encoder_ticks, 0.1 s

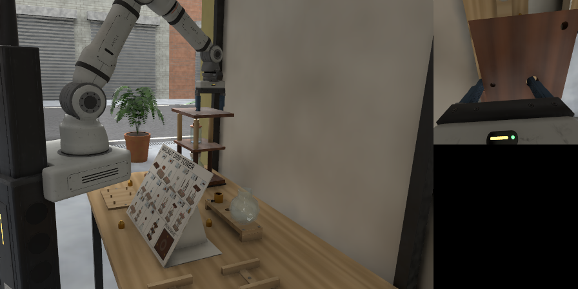R joints 13 24 103 -1 54 104, 559 -118 1106, -1 -1 -100, -90 44 0, 94. Torso joints 599. Base. Camera -592 -984 1293, 79 57 -22, 59 -81 3
2197,2316,3221,2040,2657,3227,94,599,0,0,2048

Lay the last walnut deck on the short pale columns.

2139,2355,3142,2047,2697,3275,84,599,0,0,2048
